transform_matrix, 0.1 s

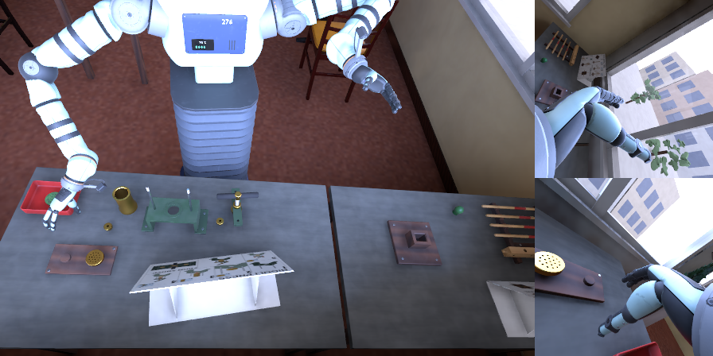R 433 -518 101, 24 -17 -95, 69 -66 29, 78, tips 13 -6 105, 20 84 105, 5 85 105. L 456 361 617, 94 -28 17, -33 -88 35, 81, tips 13 10 103, 18 -89 104, 3 -89 105. Base. Camera 954 -74 1094, -52 21 -83, 18 98 13
right matrix: 0.680 0.692 0.242 0.433 0.732 -0.659 -0.173 -0.518 0.040 0.295 -0.955 0.101; gripper: 0.078; thumb: 0.013 -0.006 0.105; index: 0.020 0.084 0.105; middle: 0.005 0.085 0.105
left matrix: -0.051 -0.328 0.943 0.456 0.385 -0.878 -0.284 0.361 0.921 0.349 0.171 0.617; gripper: 0.081; thumb: 0.013 0.010 0.103; index: 0.018 -0.089 0.104; middle: 0.003 -0.089 0.105
base: 0.000 0.000 0.000

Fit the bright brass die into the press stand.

right matrix: 0.574 0.800 0.173 0.484 0.819 -0.564 -0.108 -0.483 0.011 0.204 -0.979 0.093
left matrix: -0.051 -0.328 0.943 0.456 0.387 -0.877 -0.284 0.361 0.921 0.350 0.172 0.617
